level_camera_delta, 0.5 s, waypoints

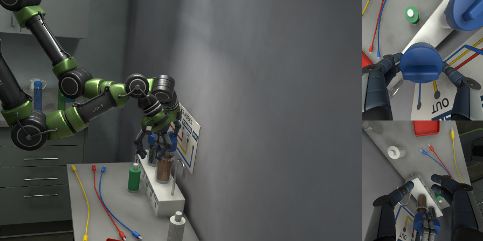R -18 581 1157, 0 100 1, -99 0 12, 35, tips 0 -27 145, 12 25 146, -12 25 146. L 32 628 1385, -1 100 0, 57 1 82, 71, tips 0 43 145, 12 -45 146, -12 -46 146. Base. Camera 881, 5 36 93, 99 -13 0

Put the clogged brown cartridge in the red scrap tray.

R516506569500513500501t500500500i500500500m500500500 L420453603500540500485t500466491i500528496m500528496 B500500500
